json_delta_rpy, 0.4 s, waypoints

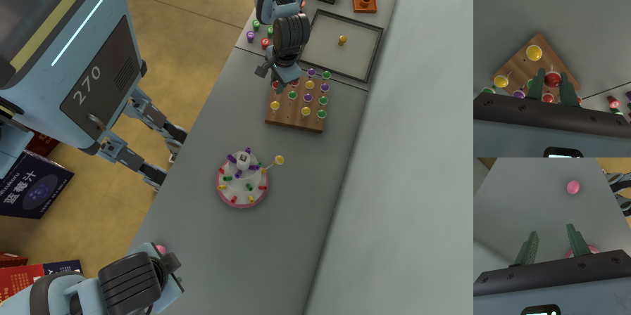R 411 -345 1009, 0 -1 -100, -87 49 0, 50. L 470 241 931, 0 -3 -100, -75 66 -2, 25. Base. Camera 532 -232 1609, -13 29 -95, 93 37 -1

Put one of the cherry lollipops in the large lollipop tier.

{"right": {"position": {"x": -0.1, "y": 0.3, "z": -0.1}}, "left": {"position": {"x": -16.6, "y": -104.4, "z": 7.1}, "rotation": {"roll": -21.2, "pitch": 1.5, "yaw": -0.7}, "grip": 0.18}}
